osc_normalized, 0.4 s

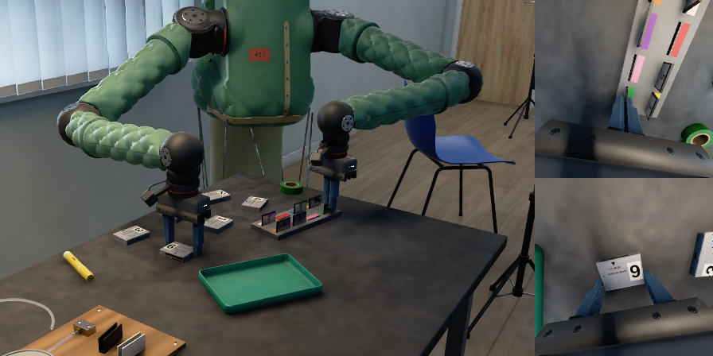R 895 -423 14, 0 0 -100, -76 -65 0, 64. L 788 -43 40, 0 0 -100, -89 -46 0, 2. Camera 2129 -633 615, -90 29 -33, 29 96 3

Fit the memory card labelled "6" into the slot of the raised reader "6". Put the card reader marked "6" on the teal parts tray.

[0.001, -0.006, 0.013, -0.002, -0.006, 0.000, 0.02, 0.000, -0.003, 0.009, 0.000, 0.000, 0.000, 1.00]
